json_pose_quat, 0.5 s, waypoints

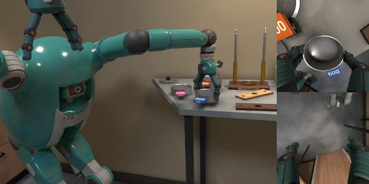R 403 -250 315, 0 0 -100, 0 100 0, 126, tips 0 -75 146, 12 74 147, -12 74 147. L 551 367 37, -1 0 -100, 89 -45 -1, 91, tips 0 57 146, 12 -51 147, -12 -52 147. Base. Camera 969 -656 382, -58 76 -28, 80 59 -8
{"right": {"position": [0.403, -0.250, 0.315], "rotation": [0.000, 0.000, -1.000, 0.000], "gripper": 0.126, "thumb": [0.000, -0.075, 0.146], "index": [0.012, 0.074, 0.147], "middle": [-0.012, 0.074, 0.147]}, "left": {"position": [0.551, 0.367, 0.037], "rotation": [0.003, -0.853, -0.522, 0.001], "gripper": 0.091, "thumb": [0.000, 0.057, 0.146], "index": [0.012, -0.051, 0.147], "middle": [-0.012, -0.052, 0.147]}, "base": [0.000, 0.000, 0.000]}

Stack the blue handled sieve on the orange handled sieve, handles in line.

{"right": {"position": [0.402, -0.250, 0.315], "rotation": [0.000, 0.000, -1.000, 0.001]}, "left": {"position": [0.534, 0.414, 0.108], "rotation": [0.003, -0.853, -0.522, 0.000], "gripper": 0.077, "thumb": [0.000, 0.022, 0.142], "index": [0.012, -0.022, 0.144], "middle": [-0.012, -0.022, 0.144]}, "base": [0.000, 0.000, 0.001]}
